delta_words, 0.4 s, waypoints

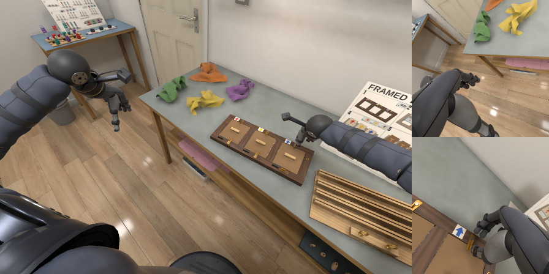R 399 566 463, 0 100 0, 58 0 81, 21, tips 14 29 125, 24 65 126, 6 64 126, -10 40 66, -21 39 60. L -280 384 423, 1 99 -15, 6 -15 -99, 96, tips 15 12 123, 21 -106 124, 4 -106 125, -13 -107 122, -28 -104 102. Base. Camera 611, 0 75 66, 100 0 0

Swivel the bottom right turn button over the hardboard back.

R left 51 up 15 near 58 tipnear 4 tipleft 2 open 1t502500500r500500500l501500499 L right 0 B500500500
